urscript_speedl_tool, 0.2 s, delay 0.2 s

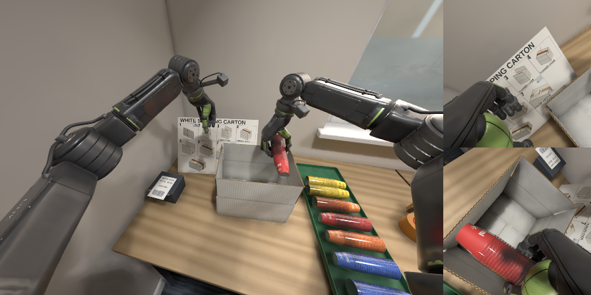R 214 340 418, 51 86 -6, -86 51 9, 41, tips 15 24 124, 21 81 125, 4 80 125, -13 80 121, -28 84 109. L -48 289 501, 5 98 -18, -27 -16 -95, 46, tips 15 -16 124, 21 -77 125, 4 -77 125, -13 -78 122, -27 -80 109. Base. Head -5 38. Camera 617, 0 62 79, 100 0 0

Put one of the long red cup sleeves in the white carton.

speedl(in_tool([-0.002, 0.033, 0.060, 0.00, 0.02, 0.03]), a=5) # right
rq_move(185) # right
set_thumb([0.000, 0.000, 0.000]) # right
set_index([0.000, 0.000, 0.000]) # right
set_middle([0.000, 0.000, 0.000]) # right
set_ring([0.000, 0.000, 0.000]) # right
set_little([0.000, 0.000, 0.000]) # right
speedl(in_tool([0.000, 0.000, 0.000, 0.00, 0.00, 0.00]), a=5) # left
rq_move(133) # left
set_thumb([0.000, 0.000, 0.000]) # left
set_index([0.000, 0.000, 0.000]) # left
set_middle([0.000, 0.000, 0.000]) # left
set_ring([0.000, 0.000, 0.000]) # left
set_little([0.000, 0.000, 0.000]) # left
set_base([0.000, 0.000, 0.00])
set_head([0.00, 0.00])
